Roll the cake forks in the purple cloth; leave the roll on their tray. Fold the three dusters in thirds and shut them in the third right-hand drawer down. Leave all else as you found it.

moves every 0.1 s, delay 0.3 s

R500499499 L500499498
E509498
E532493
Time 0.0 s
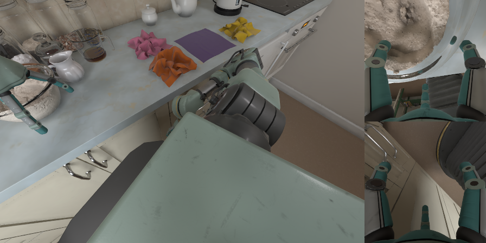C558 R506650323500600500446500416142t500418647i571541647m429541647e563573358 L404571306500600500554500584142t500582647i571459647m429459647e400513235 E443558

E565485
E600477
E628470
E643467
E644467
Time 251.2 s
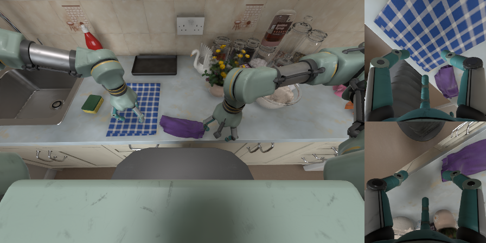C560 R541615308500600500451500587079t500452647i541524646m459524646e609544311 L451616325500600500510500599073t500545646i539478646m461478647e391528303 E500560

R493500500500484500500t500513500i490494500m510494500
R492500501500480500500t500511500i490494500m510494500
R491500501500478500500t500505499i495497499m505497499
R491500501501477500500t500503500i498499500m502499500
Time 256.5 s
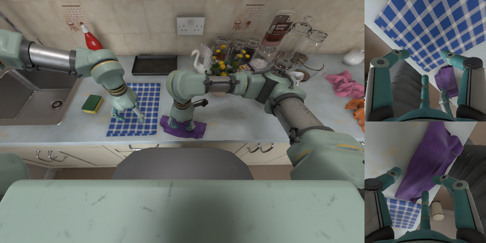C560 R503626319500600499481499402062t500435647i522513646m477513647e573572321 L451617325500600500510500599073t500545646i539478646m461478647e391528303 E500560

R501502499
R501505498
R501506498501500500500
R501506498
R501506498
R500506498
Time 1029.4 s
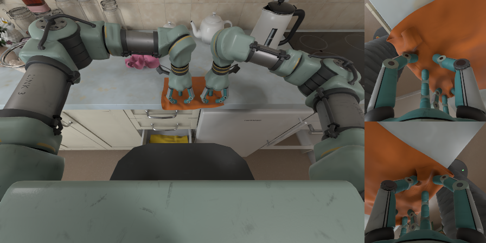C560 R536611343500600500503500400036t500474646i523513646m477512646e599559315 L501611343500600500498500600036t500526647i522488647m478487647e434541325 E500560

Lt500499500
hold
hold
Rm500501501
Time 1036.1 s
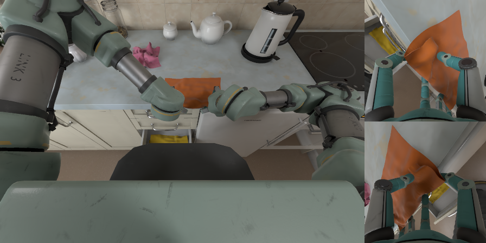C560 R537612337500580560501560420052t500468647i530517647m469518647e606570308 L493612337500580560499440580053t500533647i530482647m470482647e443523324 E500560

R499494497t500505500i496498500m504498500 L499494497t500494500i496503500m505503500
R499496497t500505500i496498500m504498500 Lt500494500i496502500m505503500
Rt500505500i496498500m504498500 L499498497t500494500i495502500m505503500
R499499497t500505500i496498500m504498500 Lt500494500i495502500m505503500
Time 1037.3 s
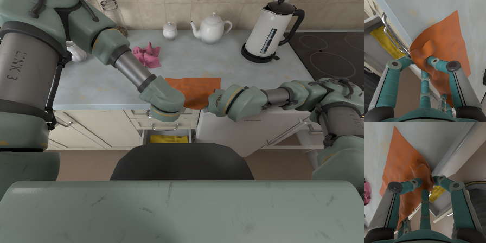C560 R537611336500580560501560420021t500486647i517510647m482510647e606569309 L493611336500580560499440580015t500512647i516491647m486492647e443521323 E500560

R499499497t500505500i495497500m505498500 L499500497t500494499i495503499m506504499
R499500497t500505500i495497500m505497500 L499500497t500493499i495503500m506505499
R499500497t500505500i495497500m505497500 L499500497t500498499i495503500m507505499
Rt500506500i495497500m505497500 Li494504499m503503498e501499500
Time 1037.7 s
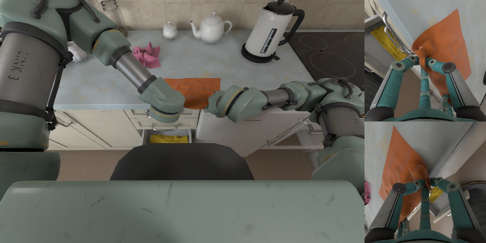C560 R537611335500580560501560420008t500492647i512507647m487508647e606569309 L493611335500580560499440580006t500508648i512493647m490493648e443522323 E500560

R500499497t500507499i494496499m505497500 L499500498i492505498
Ri497497498m506497499 Lt500495498i496503498m505504497
Rt500503498m507496499 Lt500482490i482511487m522513486
Rm507496499 L500499499t500471481i468519472m535521471
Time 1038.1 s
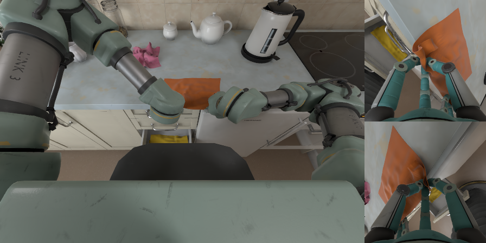C560 R537612335500580560501560420003t500494649i510507649m492505648e606569309 L493612334500580560499440580005t500509649i509494648m490494649e444522323 E500560

Rt500506497i495495497m504498498 Lt500463471i461523458m542525455
Rt500519490i479487487m519489486 Lm542525455
Rt500531479i466479471m532481469
Rt500537470i459474456m539477455
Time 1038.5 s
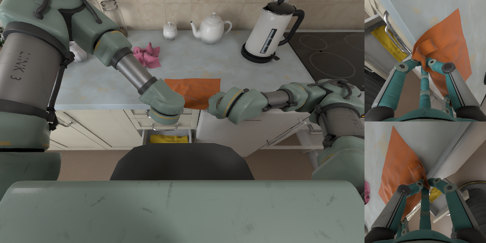C560 R537612335500580560501560420000t500495648i510507648m494504648e606569309 L493612334500580560499440580002t500507648i508494647m492494648e444522323 E500560

Ri459474457
hold
Rm539477456
R499494500499500500500t500535471 L499494500499500500500
R499488501497500500500e500492503 L499488501497500500500
R499477504495500500500e500480506 L499478504494500500500
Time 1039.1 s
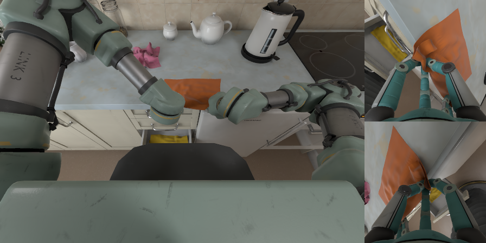C560 R537612335500580560501560420000t500497648i509508648m495504648e606569309 L493612334500580560499440580002t500507648i508494647m492494648e444522323 E500560

R498468506492500500500e501471508 L498469506491500500500
R498461507490501500500 L498461507490500500500
R497459505490501500500 L498459505490500500500
R497459501490500500500 L497459502490500500500
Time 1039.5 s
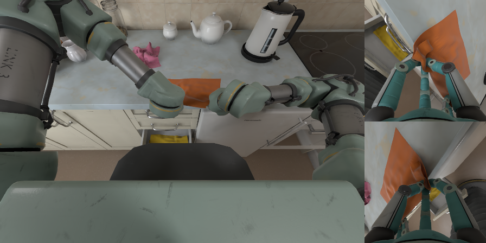C560 R537606336499583556501556417000t500497648i509508648m495504648e606563310 L493606336499583555499445583002t500507648i508494647m492494648e439517322 E500560

R496458499491500500500 L496459499491500500500
R496458499491500500500 L496458499491500500500
R496458499492500500500 L496458498492500500500e484478485
R495459498492500500500 L495459498492500500500e485478484
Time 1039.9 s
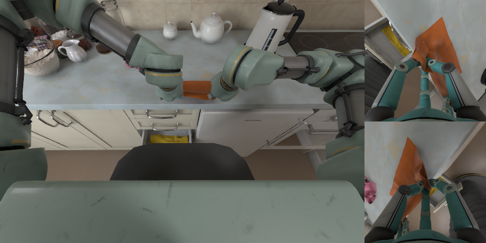C560 R536592337500589545500545411000t500497648i509508648m495504648e606548313 L492592337499589545499455589002t500507648i508495647m492494648e431508317 E500560

R494460496492500500500 L493460496492500500500e485479484
R489461494492500500500 L490462494492500500500
R485463492493500500500 L485464492492500500500
R481465490493500500500 L481466490493500500500
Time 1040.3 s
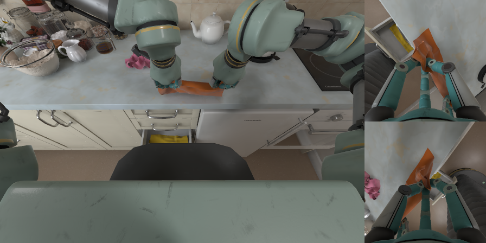C560 R535577336500594535500535406000t500497648i509508648m495504648e604534314 L491577336499594535500465594002t500507648i508495647m492494648e425499311 E500560

R479466489493500499500 L478466488493500500500
R479466488493500500500 L479466488493500500500
R479466488493500500500e478473502 L479466488493500500500
R477473487494500500500 L476473488494500500500
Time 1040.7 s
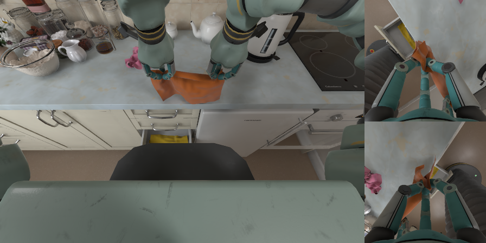C560 R529565333500596527500527404000t500497648i509508648m495504648e598521314 L484565333500596527500473596002t500507648i508495647m492494648e418494305 E500560

R471483487495500500500 L471482487495500500500
R466492487496500500500 L465492486496500500500
R462496486497500500500 L462496486496500500500
R462497486497500500500 L461497486496500500500
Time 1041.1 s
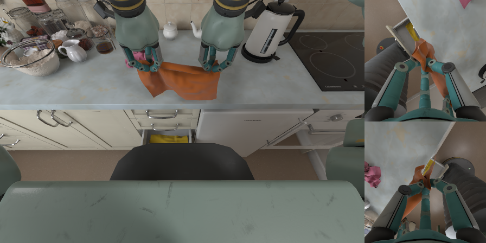C560 R520557329500598520500520402000t500497648i509508648m495504648e590512315 L476557329500598520500480598002t500507648i508495647m492494648e410491298 E500560

R462497486497500500500 L462497486496500501500
R467497487497500500500 L467497487497500501500
R474497489 L474497489
R484498492499500500500 L484498493498500500500
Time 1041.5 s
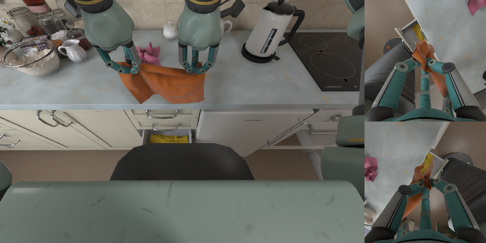C560 R509556325500599516501516401000t500497648i509508648m495504648e578508317 L464556324500599516500484599002t500507648i508495647m492494648e398493291 E500560

R493498496499500501500 L493498496
hold
hold
hold
